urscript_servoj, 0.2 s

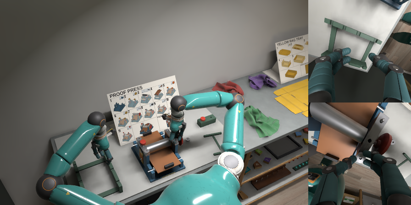R joints 128 77 -66 124 -62 100 -35, 383 -171 162, 2 0 -100, 41 -91 1, 14, tips 0 -16 144, 12 15 146, -12 15 146. L joints 129 74 -69 107 -65 103 -102, 454 184 181, -1 -1 -100, -98 -20 1, 42, tips 0 30 146, 12 -29 146, -12 -29 146. Torso joints 376. Base. Camera -372 443 1177, 65 -42 -63, -54 -84 0
servoj([2.2359, 1.3510, -1.1441, 2.1597, -1.0767, 1.7367, -0.6116]) # right
rq_move(227) # right
set_thumb([0.000, -0.016, 0.144]) # right
set_index([0.012, 0.015, 0.146]) # right
set_middle([-0.012, 0.015, 0.146]) # right
servoj([2.2514, 1.2878, -1.2130, 1.8608, -1.1320, 1.8039, -1.7849]) # left
rq_move(170) # left
set_thumb([0.000, 0.030, 0.146]) # left
set_index([0.012, -0.029, 0.146]) # left
set_middle([-0.012, -0.029, 0.146]) # left
set_torso([0.376])
set_base([0.000, 0.000, 0.0000])

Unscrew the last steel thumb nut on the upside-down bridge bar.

servoj([2.1863, 1.3356, -1.0802, 2.1564, -1.0867, 1.7677, -1.1074]) # right
rq_move(255) # right
set_thumb([0.000, 0.001, 0.136]) # right
set_index([0.012, 0.000, 0.140]) # right
set_middle([-0.012, 0.000, 0.140]) # right
servoj([2.2492, 1.2880, -1.2139, 1.8605, -1.1331, 1.8024, -1.7866]) # left
set_base([0.000, 0.000, 0.0002])
